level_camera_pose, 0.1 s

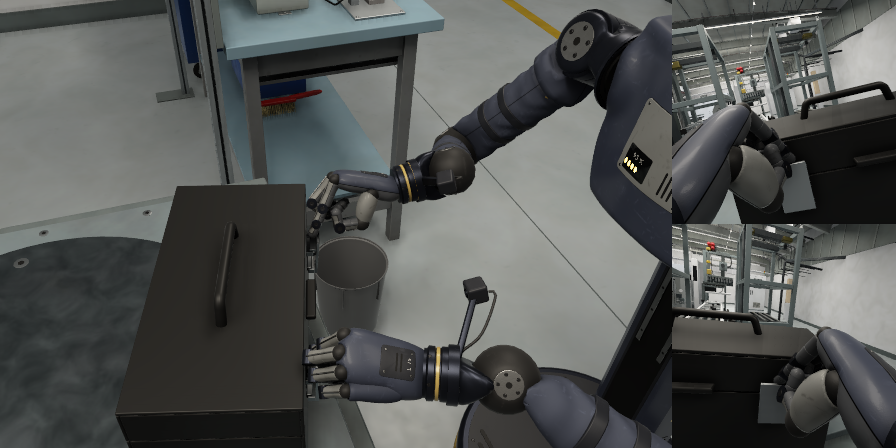R -26 603 682, -61 64 -46, -79 -55 29, 0, tips 21 44 80, 17 52 126, 6 44 74, -10 40 66, -22 38 60. L -26 599 451, -71 61 35, 70 69 21, 0, tips 22 -44 80, 17 -48 124, 6 -44 74, -10 -40 66, -22 -38 60. Camera 754, 0 65 76, 100 0 0
R493651421439564454421445529000t500500500i500500500m500500500r500500500l500500500 L494650363429561535570569521000t500500500i500500500m500500500r500500500l500500500

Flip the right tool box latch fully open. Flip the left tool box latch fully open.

R497652421439565455421446529000i501496499r500500501 L494651363429561535570568521000i499497501
